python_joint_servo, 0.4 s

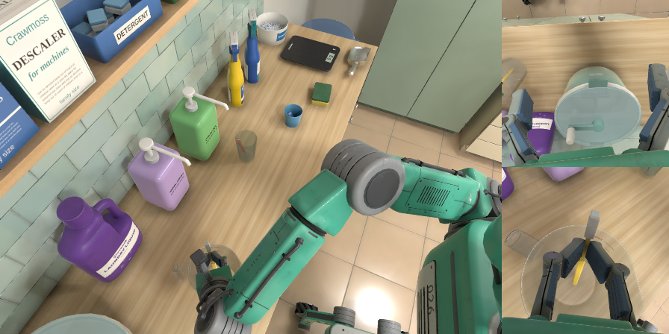R joints 126 -16 47 76 -76 -89 -48, 565 -53 147, 40 -65 -65, -85 -52 0, 5. L joints 162 21 26 90 -27 -82 24, 472 282 337, 0 0 -100, 0 100 0, 116. Torso joints 294. Camera 417 146 882, 14 -53 -84, -96 -26 0
right.servo_j([2.199, -0.273, 0.818, 1.330, -1.325, -1.553, -0.844])
right.gripper.move(0.005)
left.servo_j([2.824, 0.364, 0.452, 1.575, -0.464, -1.432, 0.427])
left.gripper.move(0.116)
torso.move(0.294)

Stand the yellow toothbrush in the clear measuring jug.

right.servo_j([2.201, -0.269, 0.820, 1.334, -1.326, -1.548, -0.840])
right.gripper.move(0.017)
